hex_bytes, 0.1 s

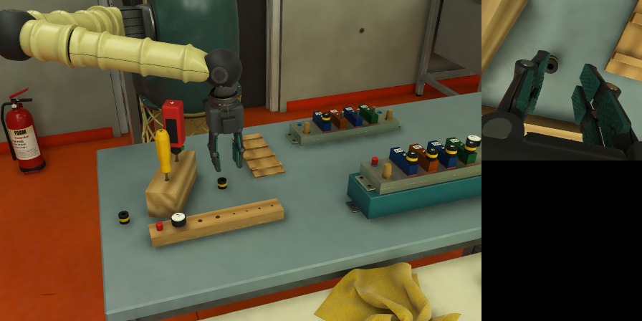R -47 600 993, 1 100 0, 96 -1 27, 40. Base. Camera 677, -1 52 85, 100 2 0

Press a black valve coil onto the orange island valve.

7E57C5807800800800A3C800800800
